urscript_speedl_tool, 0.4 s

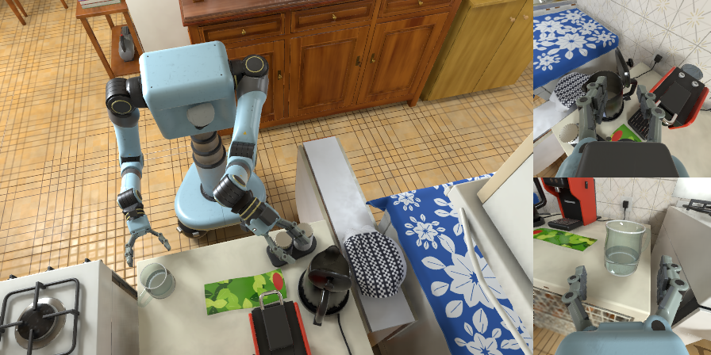R -416 1122 430, 44 13 -89, -88 -14 -46, 104. L 52 870 347, 73 46 -51, -55 -7 -83, 50. Camera 1948, -3 84 55, 100 3 0

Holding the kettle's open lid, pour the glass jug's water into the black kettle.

speedl(in_tool([-0.011, 0.005, 0.097, 0.00, 0.00, 0.22]), a=5) # right
rq_move(0) # right
speedl(in_tool([0.027, 0.022, 0.082, 0.16, 0.16, -0.19]), a=5) # left
rq_move(133) # left
